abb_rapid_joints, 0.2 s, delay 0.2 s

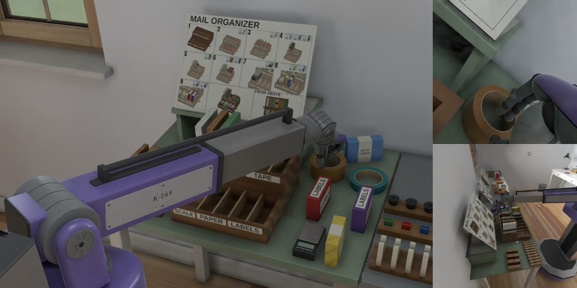R joints 25 80 251 23 -45 -36, 830 -287 859, 6 0 -100, 100 0 6, 28, tips 15 26 122, 23 69 123, 6 69 123, -8 31 78, -18 32 71. Torso joints 676. Base. Camera -531 -626 1822, 75 38 -54, 41 -91 -7
MoveAbsJ [24.8,80.3,251.3,22.9,-44.6,-35.8], vmax, fine, tool0;
g_MoveTo 28.3;
Set_thumb [15.2,25.6,121.6];
Set_index [23.5,68.9,122.6];
Set_middle [6.1,69.0,123.2];
Set_ring [-8.2,31.4,78.3];
Set_little [-18.2,32.0,70.6];
Set_torso [675.7];
Set_base [0.0,0.0,0.0];

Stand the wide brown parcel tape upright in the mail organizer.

MoveAbsJ [24.7,80.0,251.4,22.7,-44.1,-36.0], vmax, fine, tool0;
g_MoveTo 28.5;
Set_thumb [15.1,25.8,121.6];
Set_index [23.5,69.3,122.6];
Set_middle [6.1,68.3,123.0];
Set_ring [-8.3,31.2,77.5];
Set_little [-17.9,32.1,71.0];
Set_base [0.1,0.1,0.0];
